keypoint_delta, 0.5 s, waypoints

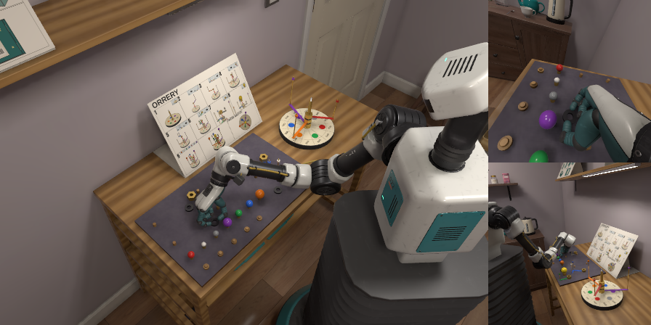R -94 1093 707, 20 93 -32, -85 0 -52, 13, tips 17 27 107, 17 65 108, 6 44 67, -10 40 59, -21 40 53. Base. Camera 1902, 0 75 67, 100 0 0

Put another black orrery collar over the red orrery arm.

R501441524490500493512500506t500503498i501495498m500501496r500500499l500501498 B500500501
